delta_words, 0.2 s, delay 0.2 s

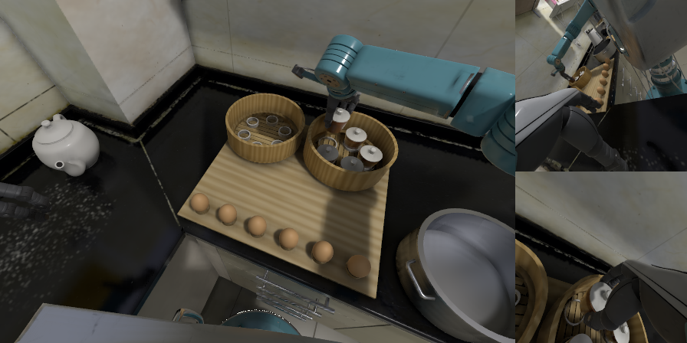R 210 412 473, 0 100 -1, 73 1 69, 49, tips 15 14 124, 22 78 125, 4 78 125. L -391 323 138, 0 100 0, -97 0 -26, 96, tips 15 12 123, 21 -106 124, 4 -106 125. Base. Head 6 54. Camera 534, 0 81 58, 100 0 0

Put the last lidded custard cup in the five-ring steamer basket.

R down 43 near 1 tipaway 0 close 15t501516498i499490499m500495499 L right 0 B500500500
